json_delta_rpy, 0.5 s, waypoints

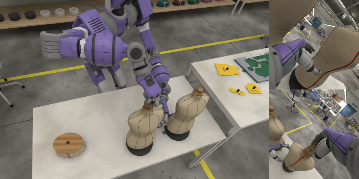R 517 -276 1186, 0 0 -100, 98 -18 0, 23, tips 15 26 124, 24 64 125, 6 65 125, -10 44 56. L 529 -196 927, -15 -95 -26, -99 15 0, 77, tips 15 -1 125, 21 -93 126, 4 -93 126, -12 -93 122. Base. Camera 715 -674 1788, -36 51 -78, 76 65 7

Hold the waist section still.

{"right": {"position": {"x": 1.0, "y": 0.4, "z": -8.0}, "grip": 0.09, "thumb": {"thumb_x": 0.9, "thumb_y": 13.4, "thumb_z": -3.7}, "index": {"index_x": -1.2, "index_y": -7.7, "index_z": -2.1}, "middle": {"middle_x": -0.2, "middle_y": -5.1, "middle_z": -2.4}, "ring": {"ring_x": 0.0, "ring_y": -0.9, "ring_z": 0.0}}, "left": {"position": {"x": -4.9, "y": -33.1, "z": -8.4}, "rotation": {"roll": 0.4, "pitch": -0.1, "yaw": 0.2}, "grip": 1.00, "thumb": {"thumb_x": -0.6, "thumb_y": 23.2, "thumb_z": -7.4}, "index": {"index_x": 0.1, "index_y": -22.7, "index_z": -7.5}, "middle": {"middle_x": -0.1, "middle_y": -22.9, "middle_z": -5.9}, "ring": {"ring_x": -0.1, "ring_y": -21.3, "ring_z": -5.0}}, "base": {"forward": 0.0, "left": -0.5, "turn_left": 0.0}}
